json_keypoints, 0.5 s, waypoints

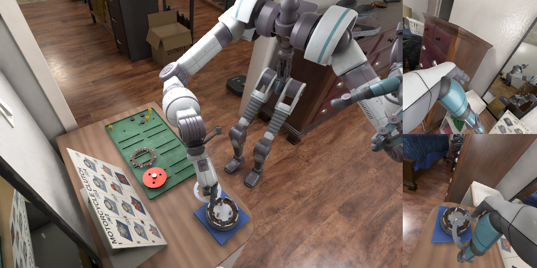R 762 131 127, -6 5 -100, 57 82 0, 70, tips 21 -3 154, 21 120 156, 9 55 81. L 598 407 557, 67 -50 -54, -64 -76 -9, 119, tips 21 13 152, 30 -130 154, 6 -130 154. Base. Camera 1135 363 899, -54 -41 -73, -64 76 5
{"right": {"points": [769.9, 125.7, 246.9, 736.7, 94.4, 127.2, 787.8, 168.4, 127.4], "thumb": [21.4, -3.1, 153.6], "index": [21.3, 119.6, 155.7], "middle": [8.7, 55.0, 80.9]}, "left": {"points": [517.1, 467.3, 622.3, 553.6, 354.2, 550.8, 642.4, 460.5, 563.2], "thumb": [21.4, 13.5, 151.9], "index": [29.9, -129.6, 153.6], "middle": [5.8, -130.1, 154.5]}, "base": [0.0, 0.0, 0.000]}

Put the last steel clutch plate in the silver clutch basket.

{"right": {"points": [770.5, 210.9, 223.0, 743.1, 185.3, 103.1, 784.5, 247.6, 103.6], "thumb": [21.5, 1.6, 153.8], "index": [21.4, 114.6, 156.7], "middle": [8.7, 55.1, 81.0]}, "left": {"points": [517.5, 467.5, 622.5, 554.0, 354.3, 551.1, 642.7, 460.6, 563.3]}, "base": [-0.1, 0.4, 0.000]}
